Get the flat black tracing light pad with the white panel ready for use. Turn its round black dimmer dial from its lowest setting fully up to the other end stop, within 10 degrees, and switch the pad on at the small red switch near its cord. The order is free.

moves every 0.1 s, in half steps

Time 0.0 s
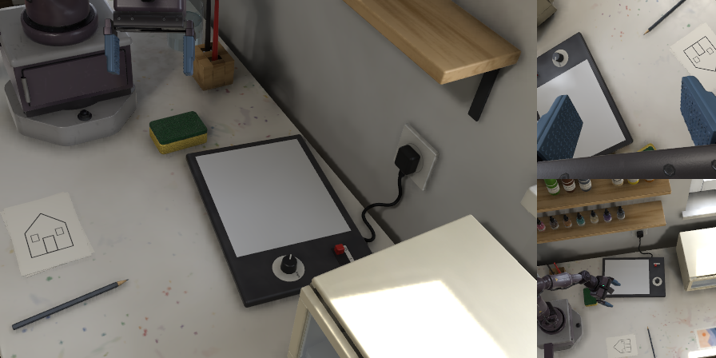C544 R467627432506576435400505498094e419538493

R500500500500500500486
R515510496500494500500
R537526490500484500478
R559540484500476500500
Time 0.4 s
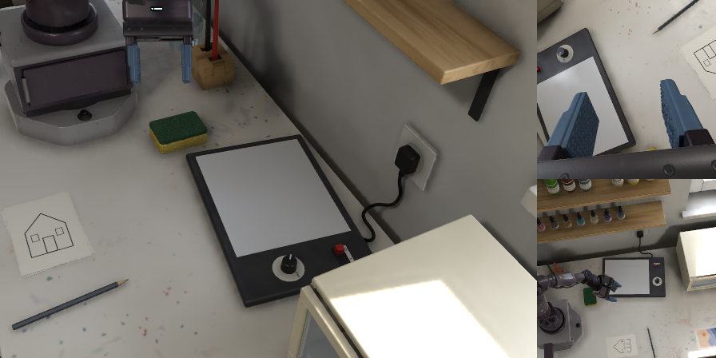C544 R471630431509576435400505492060e423539490

R576550481498472499481
R583554479498470499500
R585556480498468499482
R585556480496470498500
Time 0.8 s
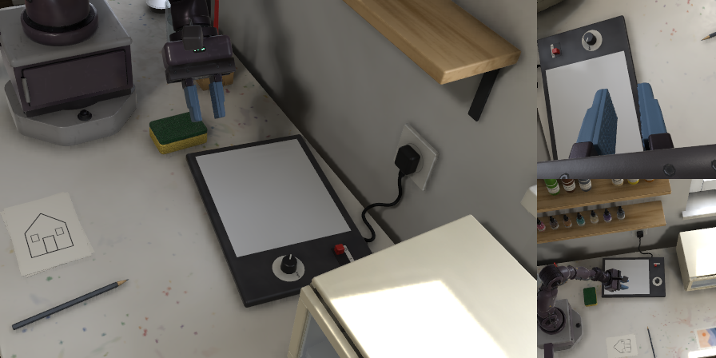C544 R491643426525575438405505468023e440543477

R585556480494470498485
R584554478494472498500
R584554478494472498493
R584554478493472497500
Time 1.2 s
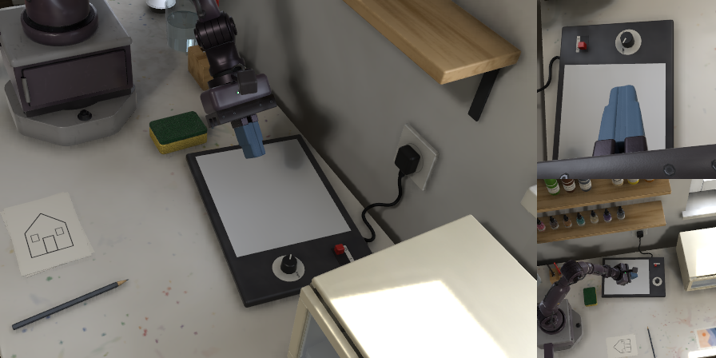C544 R509656421538572442415504448000e455554465

R584554478493474497500
R584554478493476497500
R584554478493476497500
R584552478491476496500
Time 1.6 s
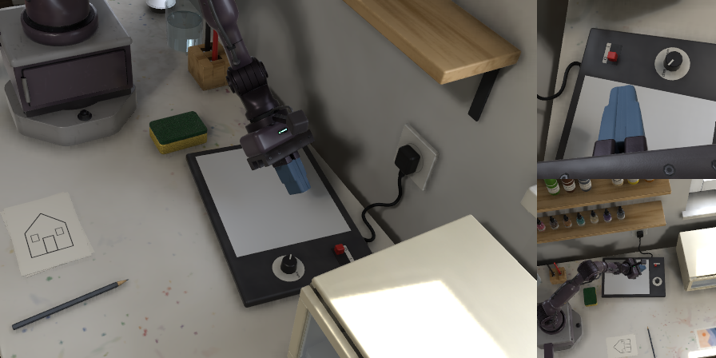C544 R527668416550568447425503433000e466568455

R584552478491476496500
R573546482493480497500
R554534486494484498500
R534520491494490498500
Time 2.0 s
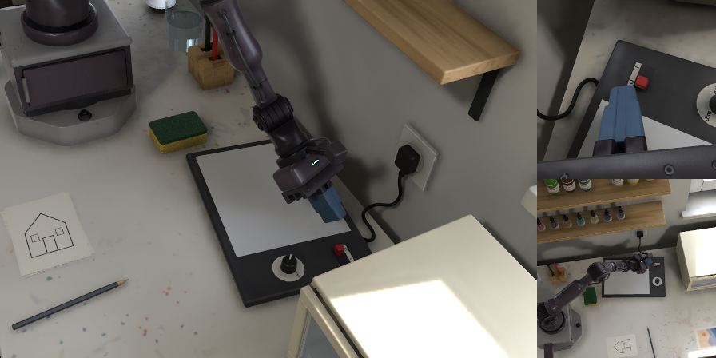C544 R540677413558565451435501424000e472583449

hold
hold
hold
R501502498
R502514494
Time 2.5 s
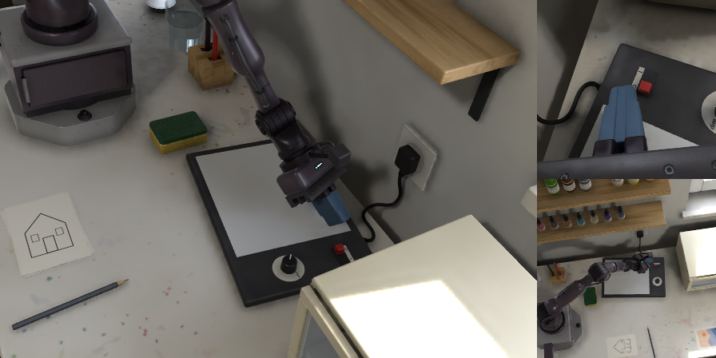C544 R542678412559564451436500423000e473585449

R505528489
R506528485
R507522483
R507512479
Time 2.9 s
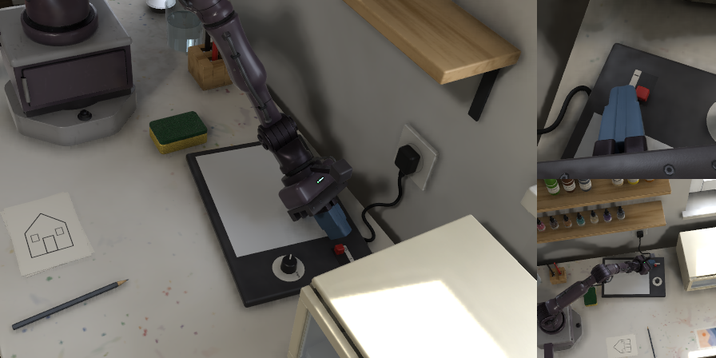C544 R544683409559564451436500423000e474591447

R508502477
R507500479
R506500481
R503500488
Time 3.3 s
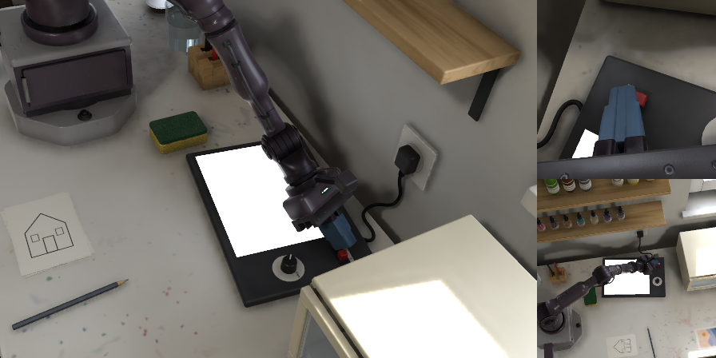C544 R545684405559564451436500423000e474593446

hold
hold
R495482502500488500500
R488464508501476503511e450472459
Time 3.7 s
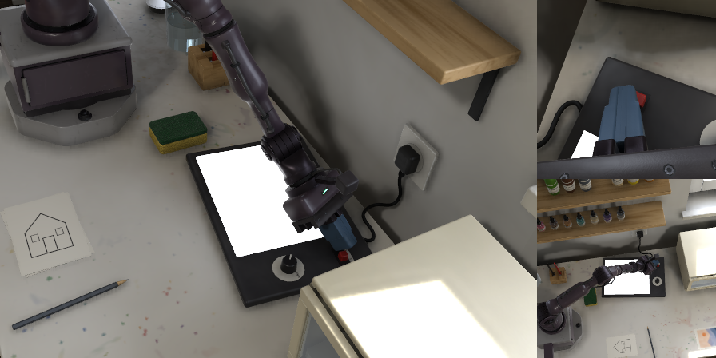C544 R545683405560564453439500421000e472592444

R480466506501468503500e418484432
R477474499502464501521e400508419
R474480491500464500500e399524426
R471486487500464500519e409528443
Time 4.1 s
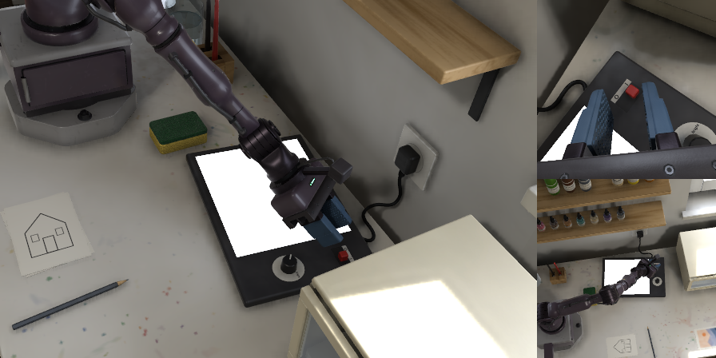C544 R541677405568565468457500410030e453592429

R468492484500462500500e423528458
R465498480500462500500
R464504478500462500500
R462508477500464500500
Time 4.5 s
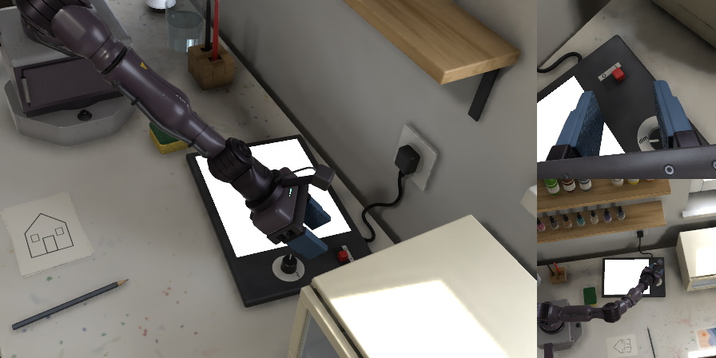C544 R533675401574566488484500401049e439597422

R461512479500468500500
R467512481500472500500
R481508488500484500500
hold
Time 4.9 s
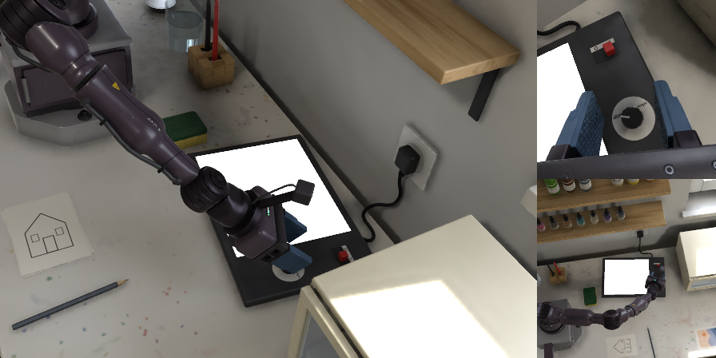C544 R525677396575565505508500400049e434601420

hold
hold
R497516501e506506501
R497532501502500501490e511516500
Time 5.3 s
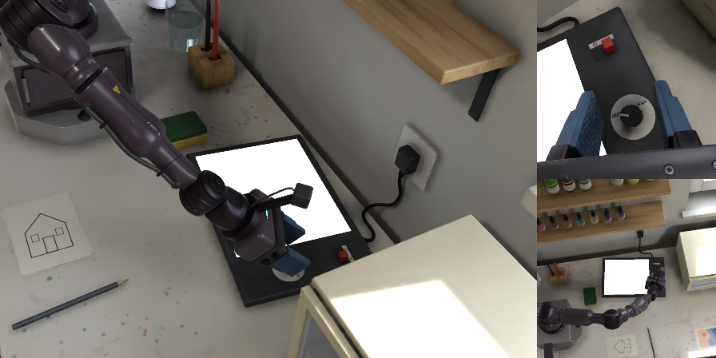C544 R525680396575566506507500400048e435602420

R500532500e509520500
R500522500e504514500
R500510500e503506499
R500502500
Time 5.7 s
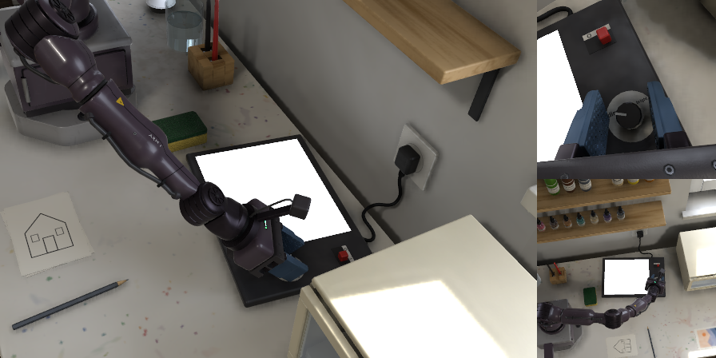C544 R525684396575566506508500400039e436605420

hold
R500500500500502500461
hold
hold
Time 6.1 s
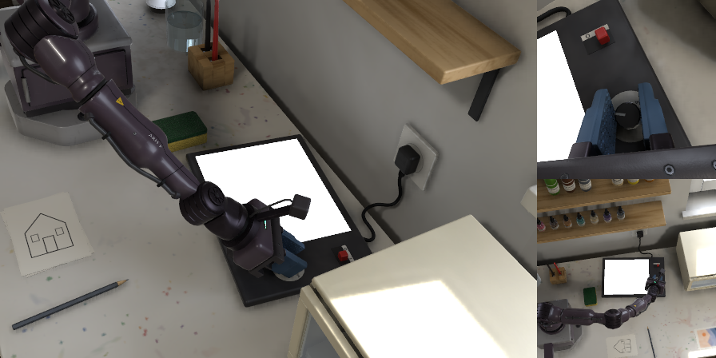C544 R525684396575566505507500400024e436605420

hold
hold
R500500500500512500500
R499500497500526500500
R500500496500534500500
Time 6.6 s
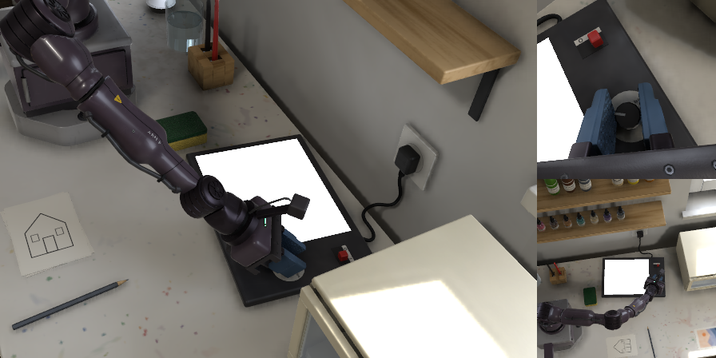C544 R525684396575566496494500400024e435604419

R500500496500538500500
R500500496500538500500
R500500496500538500500
R500500496500538500500
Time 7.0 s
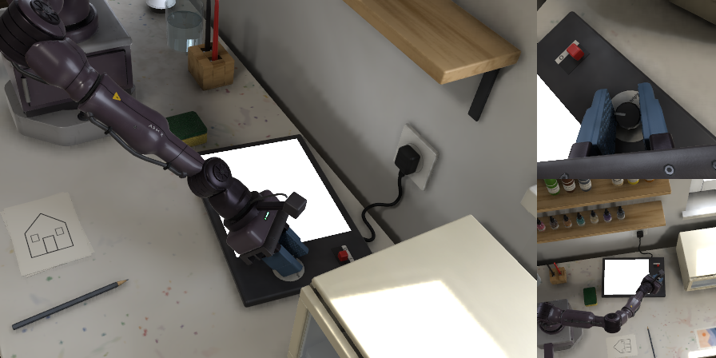C544 R525684395572566477469500405024e432606419

R500500496498538499500e491528496
R500500496498538499500e494530498
R500500496500538500500e504524500
R500500496500538500500
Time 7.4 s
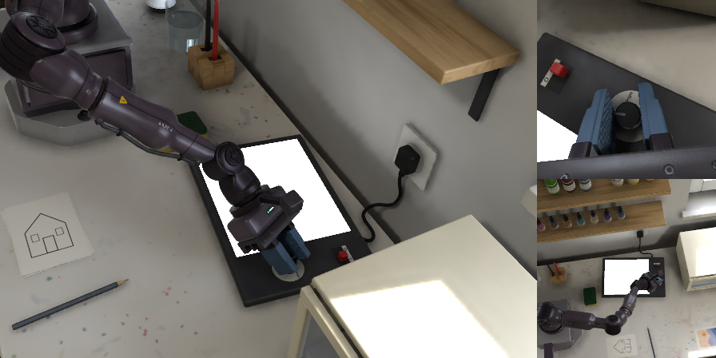C544 R524684394560566455440500420024e431611418

R499500497500538500500
R497500497500538500500
R497500497500538500500
R497500497498538499500e527516508
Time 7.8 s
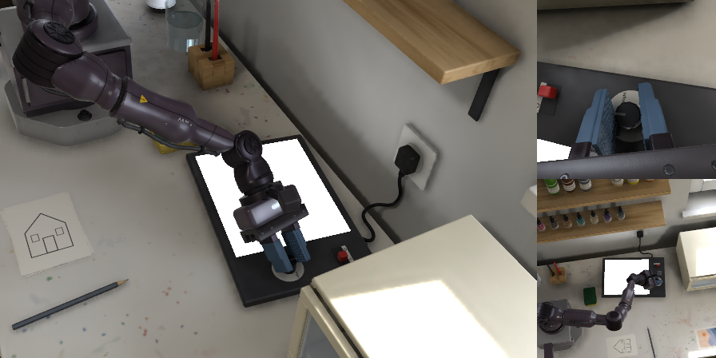C544 R524684394544566439419500441024e436614419

R497500497498538499500e529518508
R497500497500538500500e533516510
R497500497500538500500e536514511
R497500497500540500500e537514514
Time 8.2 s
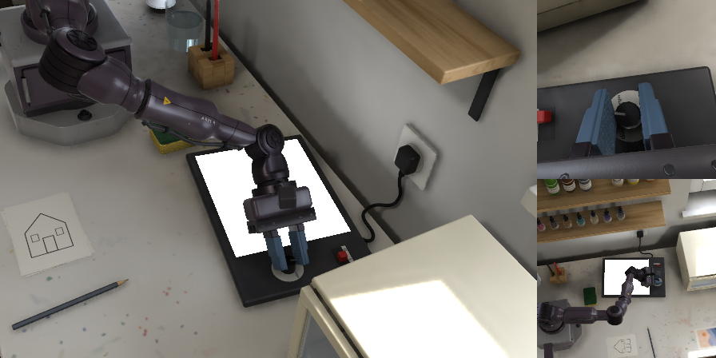C544 R523684393525566429405500467024e443617421

R497500497500540500500e537516514
R497500497500538500500e537516516
R497500497498538499500e538514519
R496500498498538499500e539514521
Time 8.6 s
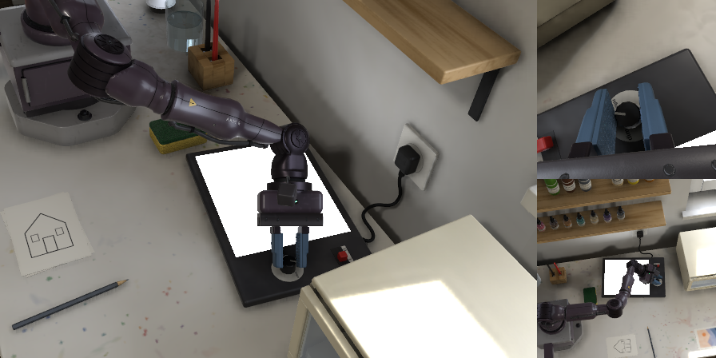C544 R522684393503566425400500497024e451620425

R496500498500538500500e537516520
R496500498500538500500e538518523
R496500498500538500500e539516526
R496500498500538500500e540516528
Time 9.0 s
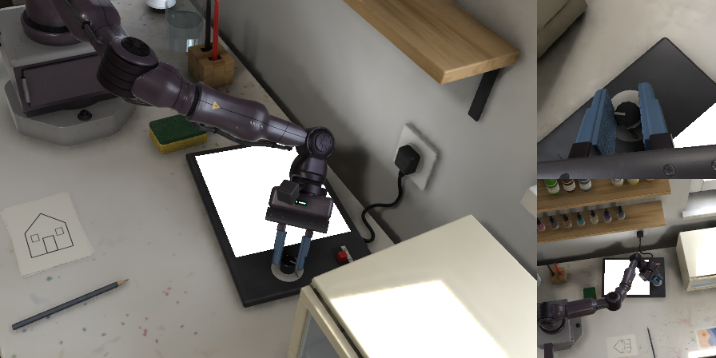C544 R521684393481566427403500526024e459624430

R496500498499538502500e539516530
R498500499497534501500e537516531
R498500499498528499500
R498500499500516500500
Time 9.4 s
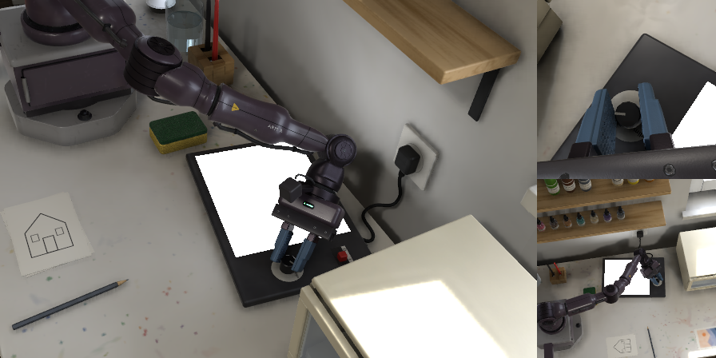C544 R520684394464566434412500547024e467627436

hold
hold
R501500498500502500515
hold
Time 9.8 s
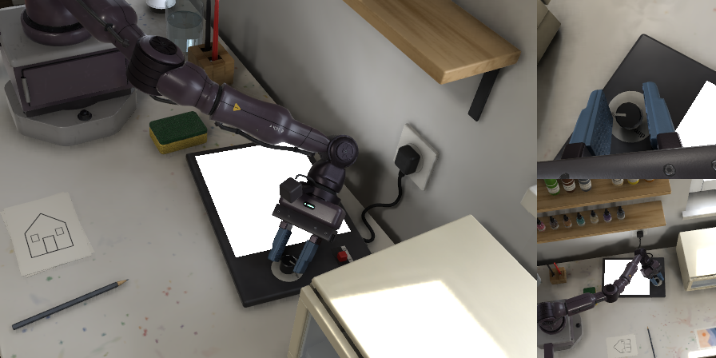C544 R520684393463566434413500548039e468627437

R500500500
hold
R499494502500500500537
R497470503
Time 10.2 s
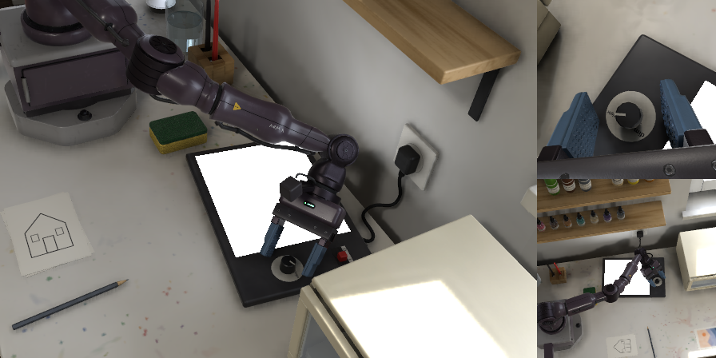C544 R520683394463566434413500549071e468627437

R493444506500500500534
R482424516
R471418527500500500500
R465430531e465428474
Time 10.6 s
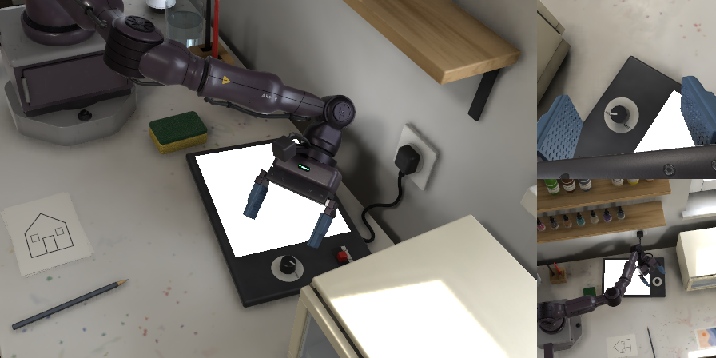C544 R516666398464566434412500548094e462616430

R468448529e475428487
R479472517e487456494
hold
hold
